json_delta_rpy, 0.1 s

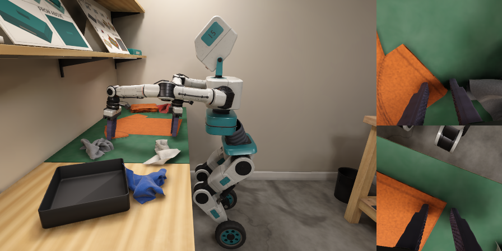R 328 177 19, 11 4 -99, -30 96 0, 41. L 672 267 16, 16 0 -99, 0 100 0, 40. Base. Camera 172 1336 443, 6 -95 -31, -100 -7 2

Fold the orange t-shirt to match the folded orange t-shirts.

{"right": {"position": {"x": -0.2, "y": 0.0, "z": -0.5}}, "left": {"position": {"x": 0.0, "y": -0.1, "z": -0.5}}}
